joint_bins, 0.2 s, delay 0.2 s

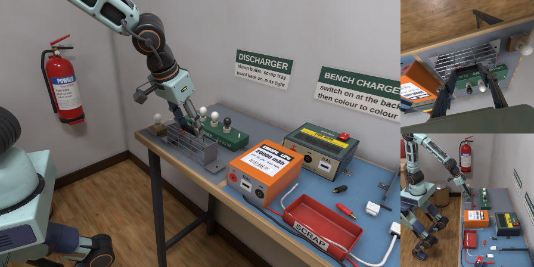R joints 13 1 11 124 18 33 -38, 486 32 95, 39 16 -91, -38 93 0, 59. Torso joints 241. Base. Camera 271 -541 417, 34 80 -49, 92 -38 3

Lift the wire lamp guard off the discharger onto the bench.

128 128 128 127 128 129 128 101 128 128 128 128
